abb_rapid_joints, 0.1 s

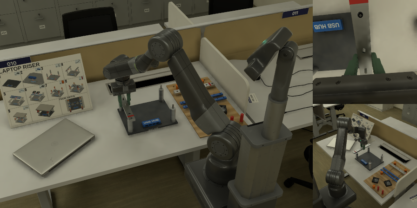R joints -35 48 71 0 61 35, 575 277 118, 1 0 -100, 0 100 0, 29. Torso joints 454. Base. Camera -843 581 1213, 75 -25 -61, -33 -94 -2
MoveAbsJ [-34.7,47.9,70.8,-0.2,60.8,35.0], vmax, fine, tool0;
g_MoveTo 29.4;
Set_torso [454.0];
Set_base [0.0,0.0,0.0];

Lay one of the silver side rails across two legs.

MoveAbsJ [-34.7,48.3,71.1,-0.2,60.3,35.0], vmax, fine, tool0;
g_MoveTo 21.2;
Set_base [-0.1,0.0,0.0];
